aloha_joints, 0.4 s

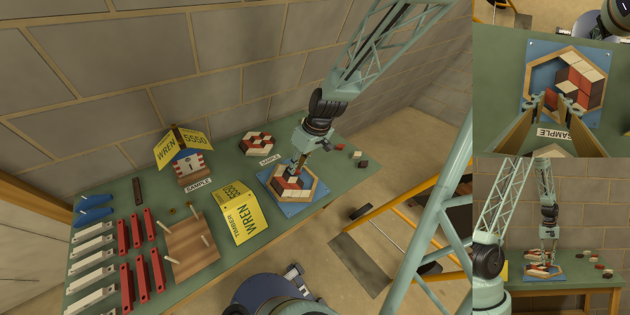R joints -24 30 126 0 24 -36, 569 245 65, 0 0 -100, -87 49 0, 33. Torso joints 47. Base. Camera 45 251 671, 54 34 -77, 53 -85 0
[-0.426, 0.521, 2.207, 0.001, 0.417, -0.634, 0.19, 0.047, 0.000, 0.000, 0.000]

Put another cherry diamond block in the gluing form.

[-0.425, 0.538, 2.221, 0.004, 0.374, -0.629, 0.27, 0.047, 0.000, 0.000, 0.000]
